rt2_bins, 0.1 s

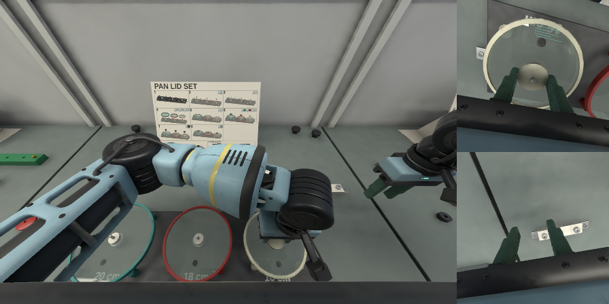R 382 -406 126, 0 0 -100, 1 100 0, 44. L 292 -121 67, 0 0 -100, 1 100 0, 45. Base. Head 0 46. Camera 180 0 496, 70 0 -72, 0 -100 0

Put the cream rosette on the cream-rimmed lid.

0 128 128 128 128 128 128 152 128 128 128 128 128 128 173 128 128 128 128 128
